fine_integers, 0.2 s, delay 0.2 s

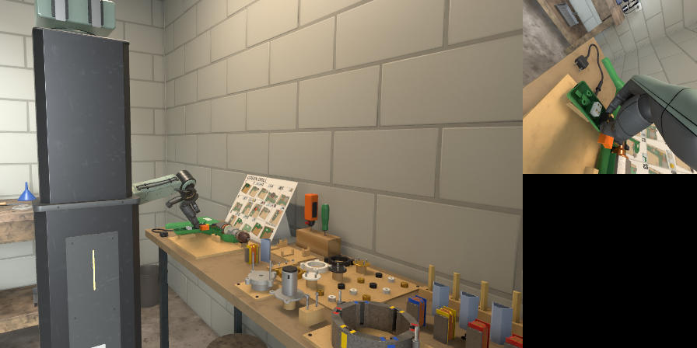R 263 -486 66, 0 -45 -89, 99 -10 5, 10, tips 20 36 148, 21 75 150, 8 54 76, -14 52 68. Base. Camera -1209 154 431, 83 -56 -9, -56 -83 1
26338,-48648,6591,20557,18426,-4321,1005,1957,3553,14844,2110,7506,15021,830,5429,7589,-1352,5216,6755,0,0,0

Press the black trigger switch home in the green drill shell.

26345,-48654,6945,20552,18406,-4297,0,2256,5415,14330,2374,5767,14410,825,5351,7646,-1351,5225,6757,5,0,-3
